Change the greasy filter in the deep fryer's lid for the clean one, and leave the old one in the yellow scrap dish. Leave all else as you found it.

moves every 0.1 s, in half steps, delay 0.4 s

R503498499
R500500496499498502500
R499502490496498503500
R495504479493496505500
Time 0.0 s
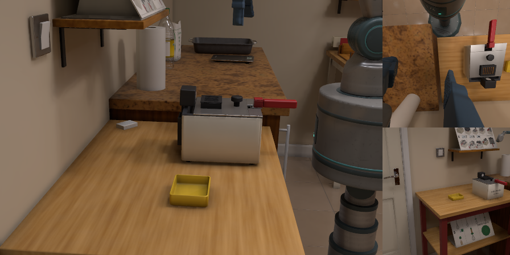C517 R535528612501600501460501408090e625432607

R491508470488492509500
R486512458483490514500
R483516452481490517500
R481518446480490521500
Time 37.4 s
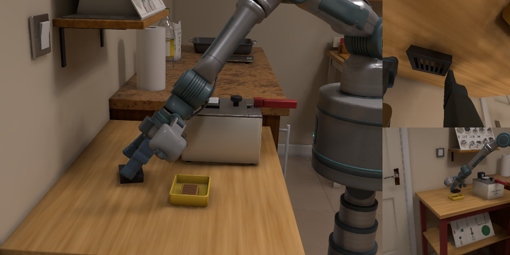C517 R461608504441579484520495402090e560494554

hold
R504496502500500500460
R504496502500500500460
R504496502500500500460
R504498502499500502460
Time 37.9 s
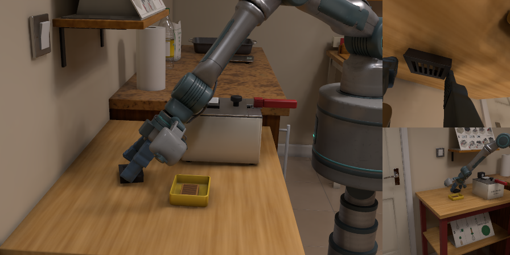C517 R461610505440579484520495402090e560495554

R504498502499500502490
R504500500500500500490
R504498500498500499490
R506490501
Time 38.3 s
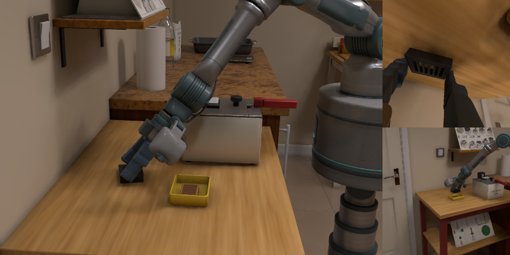C517 R461610505441579484520495402076e560495554

R506478501
R513462505
R524450506502502501500
R537436507500504500500
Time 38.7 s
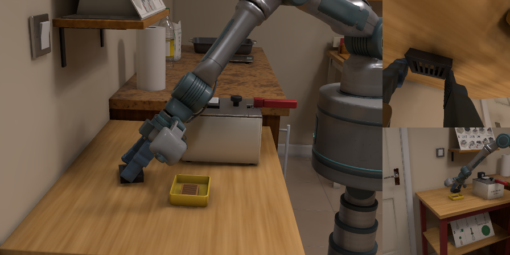C517 R462610504441579484520495402075e560495554

R546426507500506500500
R554418509500508500500
R560416512501508498500
R565416515501508498500
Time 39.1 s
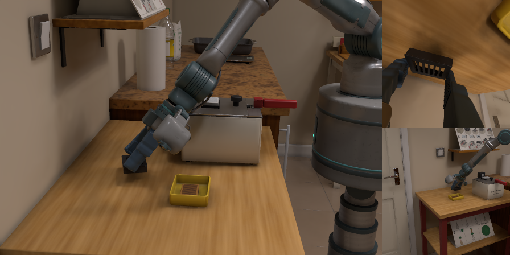C517 R463603505440579484520495402075e562489555

R567418519501508498500
R569422524500510500500
R572428530501510498500
R573434538501510498500
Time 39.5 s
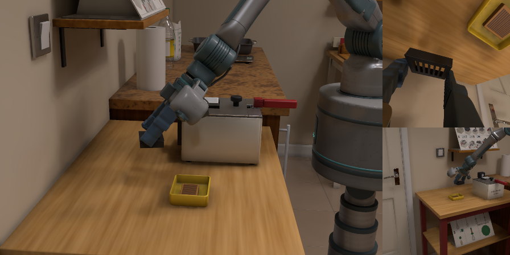C517 R475585507439578487515495401075e572474558

R576438544501510498500
R577446551500510500500
R576454560503510499500
R569462570503508499500
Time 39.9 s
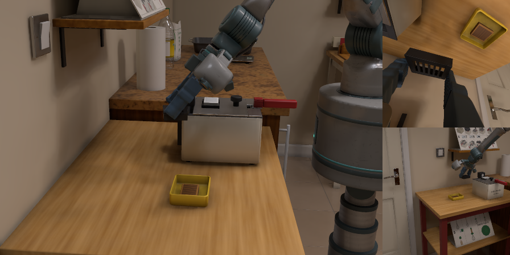C517 R489569512439578491508495400075e584459563

R560470578501508498500
R541486587501508498500
R523500590501508498500
R505514583
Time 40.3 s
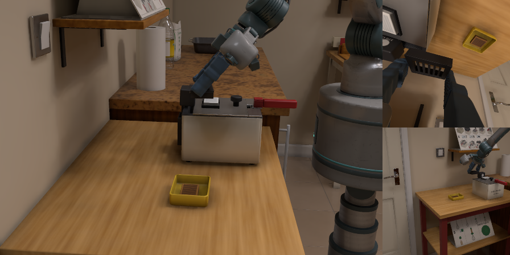C517 R504559523438578495502495400075e598447572

R497520572500506500500
R495520550
R499518531
R501516519502502501500
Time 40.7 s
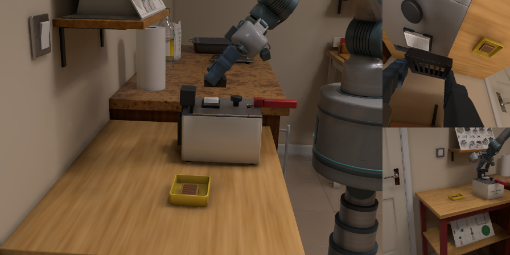C517 R511557540438579497497494400075e606440582

R502512513
hold
R503500504
hold
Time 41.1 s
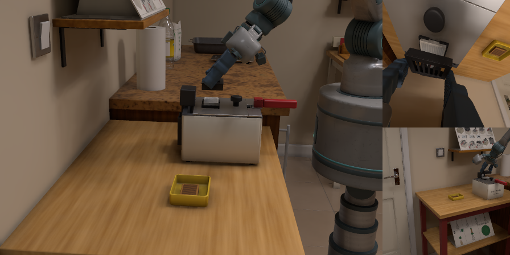C517 R510562549438579499495495400075e604440585

hold
hold
hold
hold
hold
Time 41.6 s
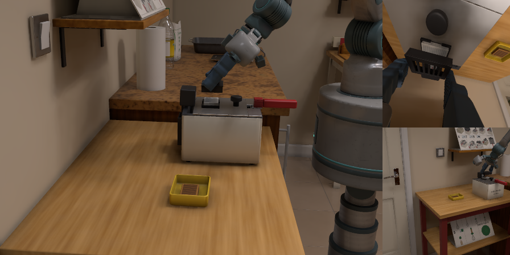C517 R510563550438579499495495400075e603440584

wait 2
R498514504497500494500
R494530506493500487500
R493534505492498486500
R498528504491498491500
R504518502
R504510502
R508504498
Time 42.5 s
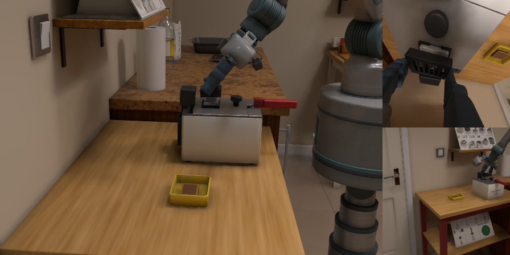C517 R509567551443582497494492400075e600441584

R510502494
R509502496502500501500
R504504500504500505500
R504510502508502511500
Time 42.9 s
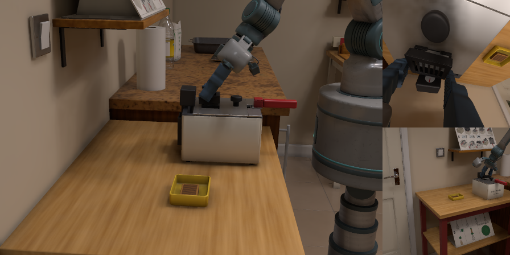C517 R508571551445584494495489401075e597443584

R504510502512502516500
R502504501508500514500
hold
hold
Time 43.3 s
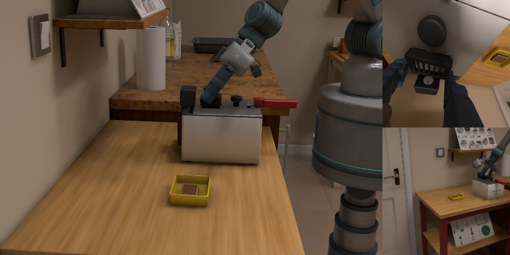C517 R509572550444583495495491401075e597443583

R502498501500500500500
R502498501
hold
R502500501
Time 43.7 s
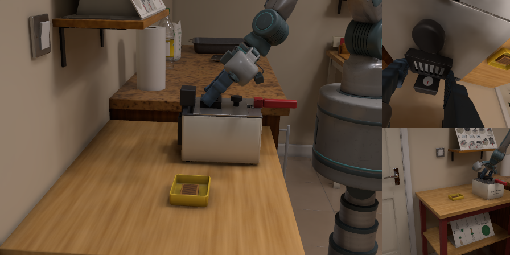C517 R509574550438578500495496400075e596445579

R502506501
R502514501
R502520501
R502522501
R501522503
R501518503
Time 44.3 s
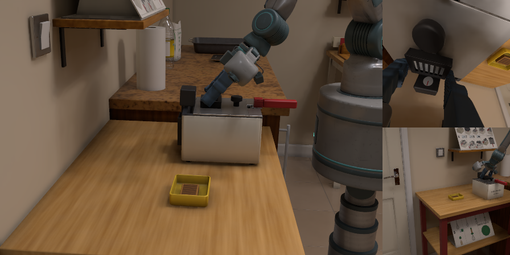C517 R509574550438578501495497400075e596445579

R501512503
R501504503
R501498503
R501492503
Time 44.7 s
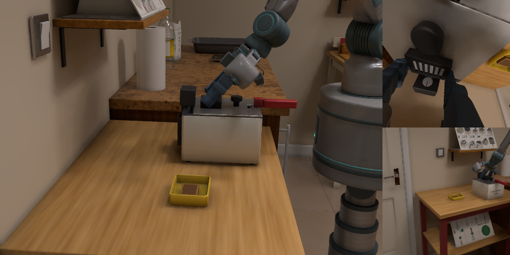C517 R509574550437578502496499400075e595445578

hold
R502492501
hold
hold
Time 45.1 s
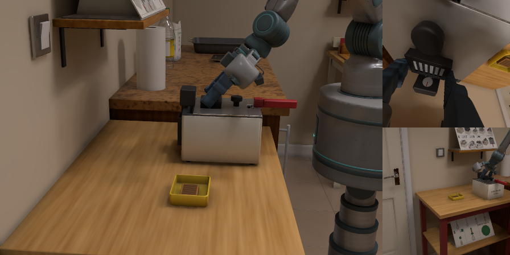C517 R509574550437578502495499400075e595445578

R503496499498500499515
hold
hold
hold
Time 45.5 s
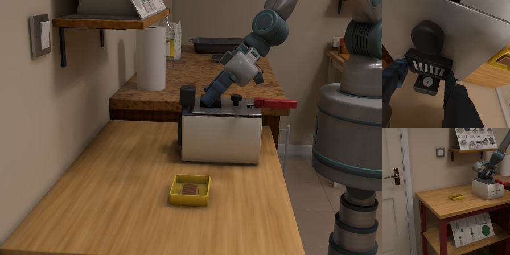C517 R509574551437578501495497400075e596445579

R504496502
R503486499
R505472496
R512452495
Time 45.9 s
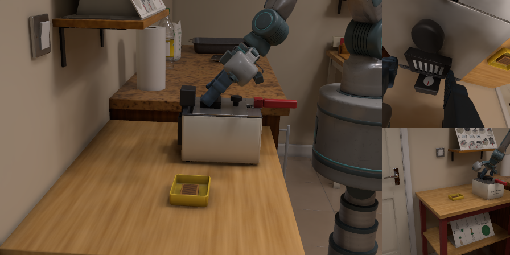C517 R509574550438578501495497400090e596445579

R523436496
R536424497
R547420498
R551424498
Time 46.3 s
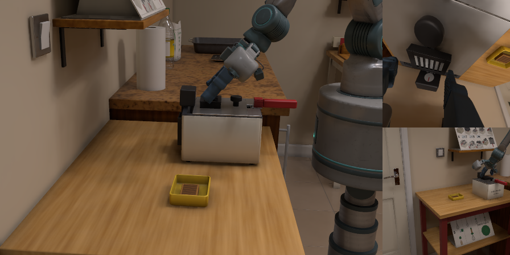C517 R509570550438578500495497400090e597444580

R551434498
R542452498500500500500
R528472499
R513488501
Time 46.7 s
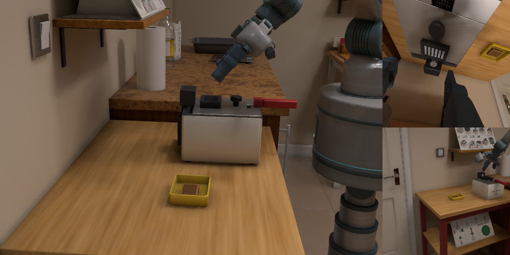C517 R517555549438578500495497400090e610437587

hold
hold
hold
hold
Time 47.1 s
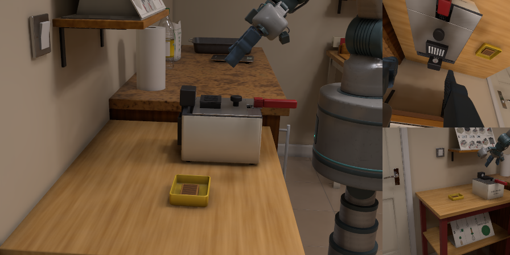C517 R524546549438578500495496400090e621434593

hold
hold
hold
hold
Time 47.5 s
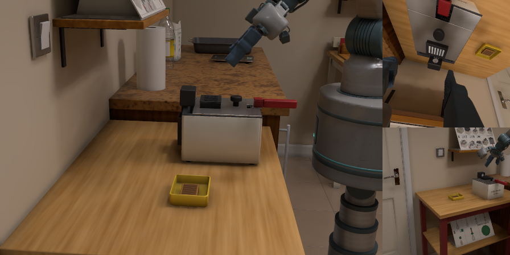C517 R524546549438578501495497400090e621434593

hold
hold
hold
hold
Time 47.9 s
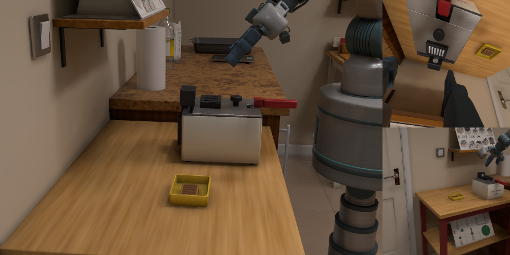C517 R524546549438578501495497400090e621434593

done
